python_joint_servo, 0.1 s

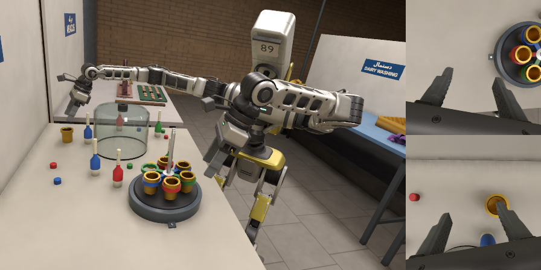R joints 104 86 -104 60 -91 66 5, 416 -704 145, 36 -21 -91, -51 -86 0, 68. L joints 113 14 -102 58 -62 77 -17, 578 28 277, 17 -30 -94, -87 -50 0, 60. Torso joints 330. Base. Camera 1072 220 571, -84 -38 -39, -46 87 16
right.servo_j([1.821, 1.500, -1.811, 1.053, -1.596, 1.160, 0.090])
right.gripper.move(0.068)
left.servo_j([1.966, 0.239, -1.776, 1.018, -1.090, 1.346, -0.294])
left.gripper.move(0.060)
torso.move(0.330)
base.move(0.000, 0.000, 0.000)

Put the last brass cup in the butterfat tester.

right.servo_j([1.800, 1.462, -1.949, 0.891, -1.432, 1.036, -0.056])
left.servo_j([1.967, 0.239, -1.784, 1.020, -1.085, 1.341, -0.295])
torso.move(0.332)
